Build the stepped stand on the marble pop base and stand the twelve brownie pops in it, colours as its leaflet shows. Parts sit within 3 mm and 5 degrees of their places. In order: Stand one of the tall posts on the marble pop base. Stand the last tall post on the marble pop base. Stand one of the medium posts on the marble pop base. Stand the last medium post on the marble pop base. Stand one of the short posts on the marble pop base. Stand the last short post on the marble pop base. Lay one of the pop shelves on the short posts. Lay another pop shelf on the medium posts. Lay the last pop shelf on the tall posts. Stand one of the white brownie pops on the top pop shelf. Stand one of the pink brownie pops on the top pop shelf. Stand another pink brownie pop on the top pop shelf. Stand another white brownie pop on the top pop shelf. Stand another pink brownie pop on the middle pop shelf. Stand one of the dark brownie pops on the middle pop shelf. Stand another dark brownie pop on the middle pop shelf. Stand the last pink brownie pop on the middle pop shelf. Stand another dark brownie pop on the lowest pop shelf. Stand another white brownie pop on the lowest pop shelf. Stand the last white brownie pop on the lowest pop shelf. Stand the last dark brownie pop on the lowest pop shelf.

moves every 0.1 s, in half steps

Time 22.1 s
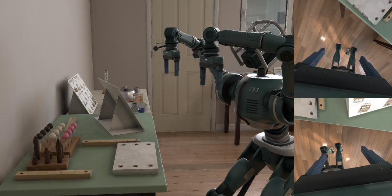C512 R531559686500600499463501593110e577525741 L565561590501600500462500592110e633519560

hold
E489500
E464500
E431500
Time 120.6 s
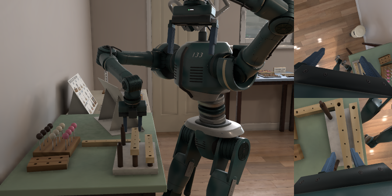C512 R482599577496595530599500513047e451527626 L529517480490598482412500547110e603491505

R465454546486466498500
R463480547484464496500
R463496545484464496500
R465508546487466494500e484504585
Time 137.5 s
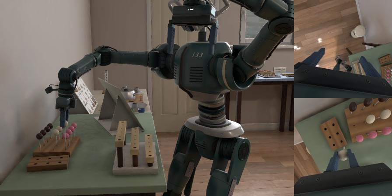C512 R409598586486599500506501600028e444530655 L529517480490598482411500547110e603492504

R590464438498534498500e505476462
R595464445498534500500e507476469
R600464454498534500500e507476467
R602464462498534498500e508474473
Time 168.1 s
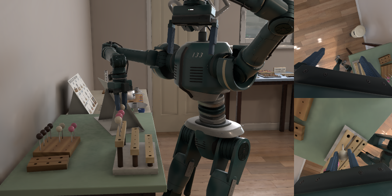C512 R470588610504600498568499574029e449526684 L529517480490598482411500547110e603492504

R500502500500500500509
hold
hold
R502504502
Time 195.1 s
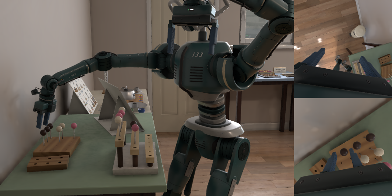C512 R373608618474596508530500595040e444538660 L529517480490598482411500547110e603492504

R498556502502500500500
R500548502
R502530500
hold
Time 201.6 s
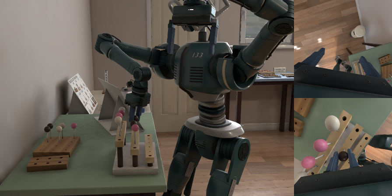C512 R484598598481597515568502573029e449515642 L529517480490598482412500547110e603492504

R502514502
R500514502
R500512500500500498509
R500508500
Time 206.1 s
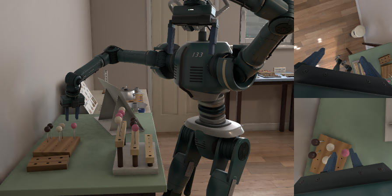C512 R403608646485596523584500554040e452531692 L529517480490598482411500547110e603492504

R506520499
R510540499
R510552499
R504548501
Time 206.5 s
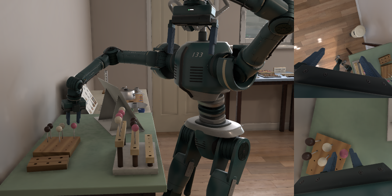C512 R404615646486596523584500554040e451533691 L529517480490598482412500547110e603492504

R500530500
R500512500
hold
R500500500500500502487
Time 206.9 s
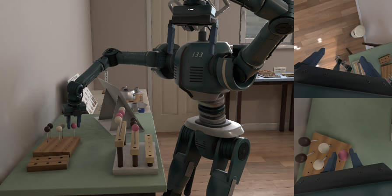C512 R404619646486596523584500554040e451535690 L529517480490598482412500547110e603492504

hold
R500500500500500500500
hold
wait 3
R500498500
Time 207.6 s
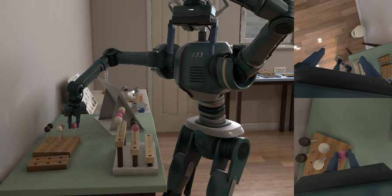C512 R404619646485596523584500554029e451535690 L529517480490598482411500547110e603492504

R500494500
R500486500
R500478500
R500466500
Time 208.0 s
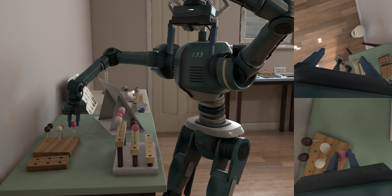C512 R404616646485596523584500554029e451534691 L529517480490598482411500547110e603492504

R504458501
R527450498500498500500
R553446495500496500500
R580444493500494498500
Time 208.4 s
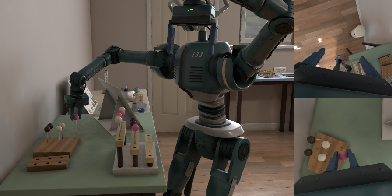C512 R410606645485596523583500555029e454532696 L528517480490598482411500547110e603492504

R594446491498492498500
R602448490498492498500
R607450489500492498500
R606452481500492498500
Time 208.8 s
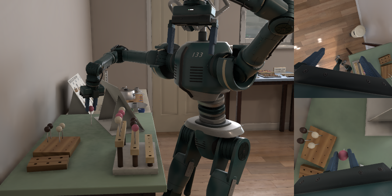C512 R430595644484596521580500560029e460532704 L529517480490598482411500547110e603492504

R603452474498492498500e505486505
R602452464498492498500e492476485
R601450456498490498500e482466469
R594452447501490496500
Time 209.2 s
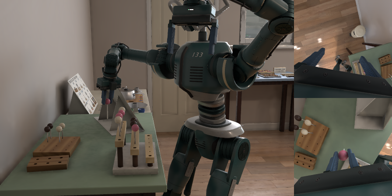C512 R451585637483597519576501565029e459528702 L529517480490598482411500547110e603491504

R592450438499492496500
R589454430499492496500
R585460425498492498500
R584482423498490498500e474442383
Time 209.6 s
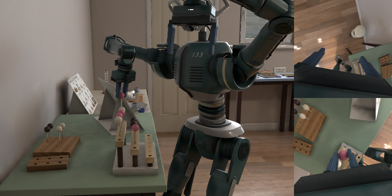C512 R469576624483597518572500570029e452516685 L529517480490598482411500547110e603492504

R579508426499492496500e481454380
R563544442499494496500
R542572460
R523578479498498498500
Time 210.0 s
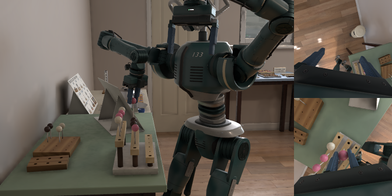C512 R482583613483597517569499573029e448512663 L529517480490598482411500547110e603491504

R510568489
R505540497
hold
hold
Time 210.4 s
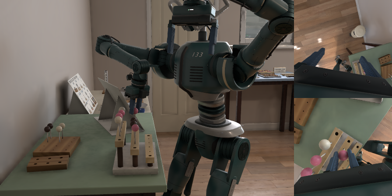C512 R483592612483597516568499573029e446517658 L529517480490598482412500547110e603491504

hold
R499504496500500500496
R499512492500500500509
R499516496
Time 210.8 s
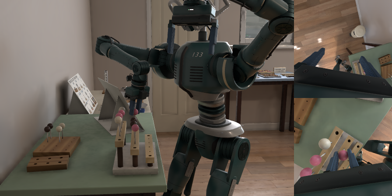C512 R483593611483597516568499573029e446518657 L529517480490598482412500547110e603491504

R498516502
R499514504500500500509
R500512502500500500509
R500508498
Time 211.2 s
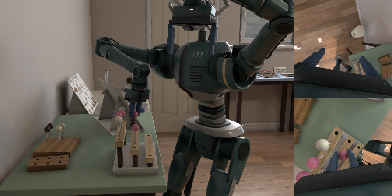C512 R483596611483597516568499573029e446520657 L529517480490598482412500547110e603491504

R500504498500500500509
hold
hold
R502504502
R504510503500500502500
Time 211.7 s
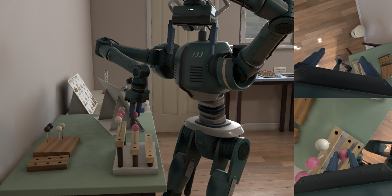C512 R483597611483597516568499573029e445520656 L529517480490598482412500547110e603491504

R504512503
R502512500e501500490
R502514500500500500509
R500514500
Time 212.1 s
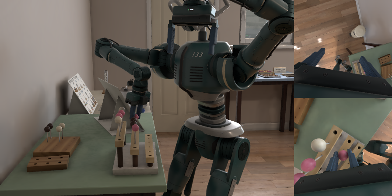C512 R484599611482597516568500573029e445521655 L529517480490598482411500547110e603492504

hold
R500506502500500500509
hold
R502504500500500500511
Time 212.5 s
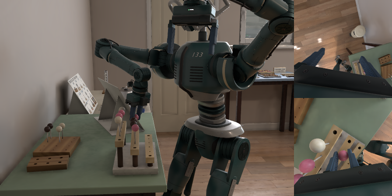C512 R484600611482597516568501573030e445521655 L529517480490598482412500547110e603491504

hold
R500500500
hold
hold
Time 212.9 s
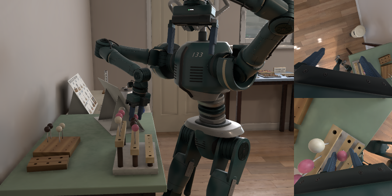C512 R484601611482597516568501573041e445521654 L529517480490598482411500547110e603491504

hold
R500498500
R500492500
R500480500
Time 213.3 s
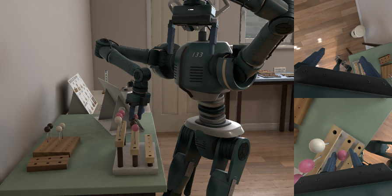C512 R484600611482597516568501573041e445521655 L529517480490598482412500547110e603491504

R498454502
R493428503
R483408508
R469402516
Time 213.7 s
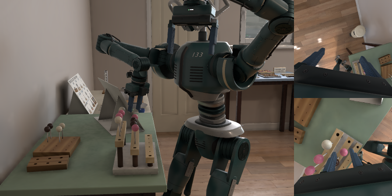C512 R482586612482597516568501573041e447514661 L529517480490598482412500547110e603491504

R446414527502498500500e520474586
R426434538e521494596
R411464546502498500500e518520598
R402488551502498500500e519536592
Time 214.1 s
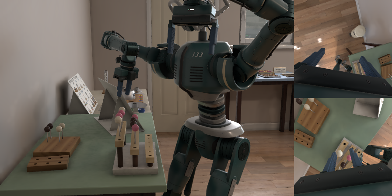C512 R469572619482597516567500574041e451513681 L529517480490598482412500547110e603491504

R398510550502498502500
R396522548504498503500
R395528544504498503500
R391530539
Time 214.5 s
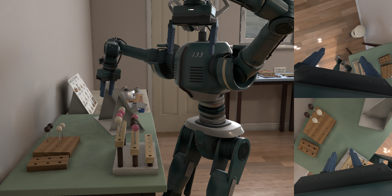C512 R450575627482597516566500575041e455522695 L529517480490598482412500547110e603492504

R390530533502496502500
R389530529
R388530520501496504500e497504495
R389530514
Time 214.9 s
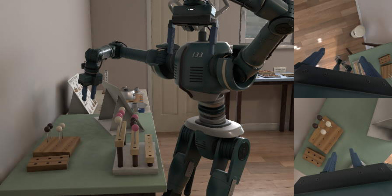C512 R425581634481597516564500577041e456526697 L529517480490598482412500547110e603492504

R388528504502498502500
R389530500502496502500
R387532496
R390534492
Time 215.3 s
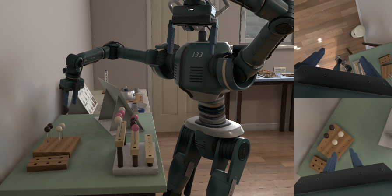C512 R404586634480597516563500578041e451526689 L529517480490598482412500547110e603492504

R396540491502496502500
R402550490
R416564492
R432572494501498504500
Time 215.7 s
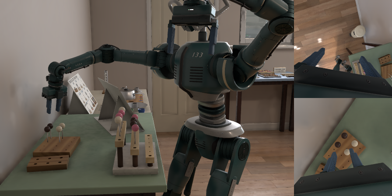C512 R382596632480597517561499579041e446530675 L529517480490598482412500547110e603492504

R456572498
R478560497
R492536497
hold
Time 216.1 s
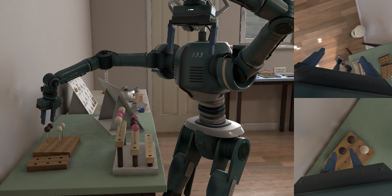C512 R376608632478596517561500579041e444536668 L529517480490598482412500547110e603492504

hold
hold
R492520501
R485540504
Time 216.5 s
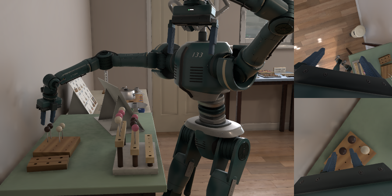C512 R375610632478596517561500579041e444537667 L529517480490598482411500547110e603492504

R490554503
R496550501
R500532500
hold
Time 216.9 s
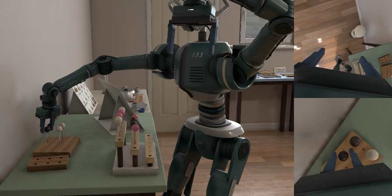C512 R374619632478596517561500579041e444542664 L529517480490598482412500547110e603492504

hold
R500500500500500500486
hold
hold
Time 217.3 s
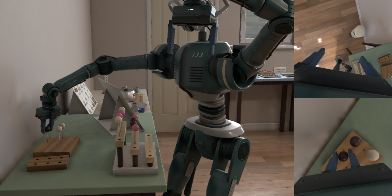C512 R373619632478596517561500579029e444542664 L529517480490598482412500547110e603492504

hold
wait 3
R500498500
R500494500
R500486500
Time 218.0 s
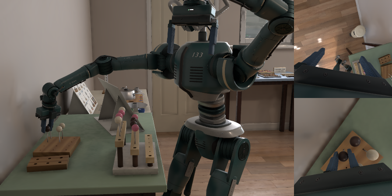C512 R373619632478596517561500579029e444542664 L529517480490598482411500547110e603492504

R500478500
R500466498
R500456498e499470508
R505438495
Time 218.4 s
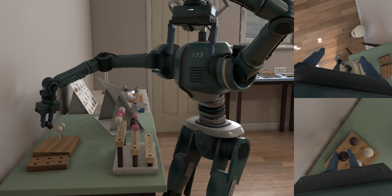C512 R374612632478596517561500579029e444538666 L529517480490598482411500547110e603492504

R512424490
R527412478
R541412467
R557420454498502498500
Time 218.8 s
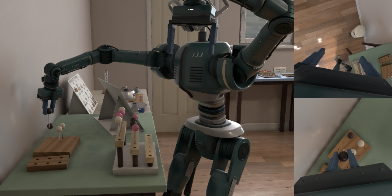C512 R380593627478596517561500579029e445529670 L529517480490598482411500547110e603492504

R568432445
R578444438
R580454435500502498500
R585462431498502498500
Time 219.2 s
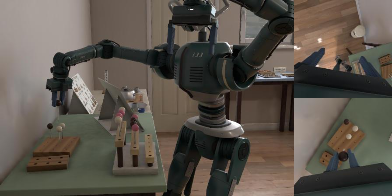C512 R394583616479596517562500579029e446523671 L529517480490598482411500547110e603492504

R587468430498502498500e503470478
R591470432498502498500
R592470434
R596470437498502498500
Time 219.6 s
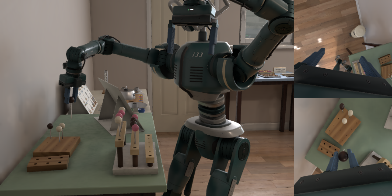C512 R416576601480597516563500578029e447517665 L529517480490598482411500547110e603492504

R595472441
R599472443500502498500
R598472447498502498500
R602470450498502498500e510470457
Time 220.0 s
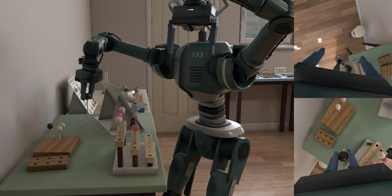C512 R434571591480597516564500577029e447513658 L529517480490598482411500547110e603492504

R603470456498502498500
R605470460498502498500
R606470463498502498500
R606472467500502498500
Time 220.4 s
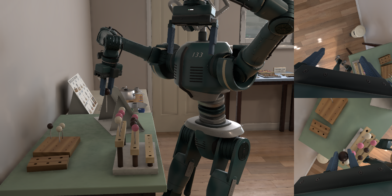C512 R458564582481597515565501576029e450507648 L529517480490598482411500547110e603492504

R607474469501502496500
R609482471499502496500e526472447
R609494473498502498500
R602516476498502498500
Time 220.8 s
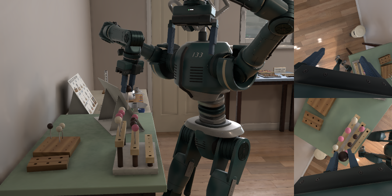C512 R481561577483597516567500575029e455502637 L529517480490598482411500547110e603492504

R596538475498502498500
R580560479
R563576483500502498500
R546588488
